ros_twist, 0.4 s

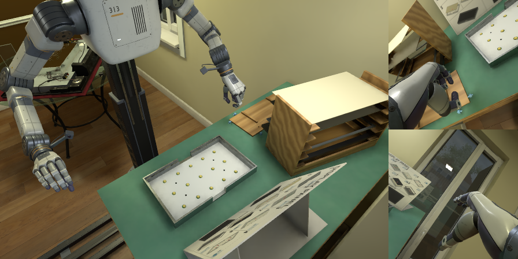R 418 -420 171, 82 7 -57, 57 5 82, 96, tips 15 -12 123, 21 106 124, 4 106 125, -13 107 122, -28 104 102. L 395 275 108, 0 0 -100, -100 0 0, 10, tips 17 -29 107, 18 -64 108, 6 -43 75, -10 -40 66, -22 -39 60. Base. Camera 993 -363 763, -60 43 -68, 62 79 -5

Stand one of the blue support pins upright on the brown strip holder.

right_twist: {linear: {x: 0.000, y: 0.000, z: 0.000}, angular: {x: 0.00, y: 0.00, z: 0.00}}
right_gripper: {position: 0.096}
right_thumb: {thumb_x: 0.000, thumb_y: 0.000, thumb_z: 0.000}
right_index: {index_x: 0.000, index_y: 0.000, index_z: 0.000}
right_middle: {middle_x: 0.000, middle_y: 0.000, middle_z: 0.000}
right_ring: {ring_x: 0.000, ring_y: 0.000, ring_z: 0.000}
right_little: {little_x: 0.000, little_y: 0.000, little_z: 0.000}
left_twist: {linear: {x: 0.000, y: 0.002, z: -0.021}, angular: {x: 0.00, y: 0.00, z: 0.00}}
left_gripper: {position: 0.010}
left_thumb: {thumb_x: 0.000, thumb_y: 0.000, thumb_z: 0.000}
left_index: {index_x: 0.000, index_y: 0.000, index_z: 0.000}
left_middle: {middle_x: 0.000, middle_y: 0.000, middle_z: 0.000}
left_ring: {ring_x: 0.000, ring_y: 0.000, ring_z: 0.000}
left_little: {little_x: 0.000, little_y: 0.000, little_z: 0.000}
cmd_vel: {linear: {x: 0.000, y: 0.000}, angular: {z: 0.000}}
